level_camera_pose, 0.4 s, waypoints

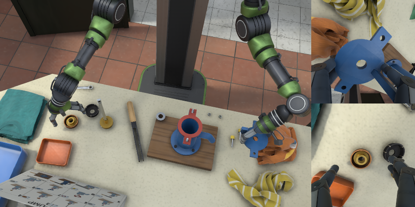R -372 1215 561, 9 100 3, 87 -9 48, 117, tips 0 -68 146, 12 67 148, -12 67 147. L 388 1116 424, -18 98 -9, -92 -20 -32, 66, tips 0 43 143, 12 -41 145, -12 -39 145. Camera 1277, 1 89 46, 100 -1 0
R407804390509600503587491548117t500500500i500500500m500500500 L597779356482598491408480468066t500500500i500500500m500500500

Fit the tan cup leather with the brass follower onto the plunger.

R407804391512599491588494546085t500518500i500483499m500482499 L597779356482598491407480468051t500471494i500521498m500514499
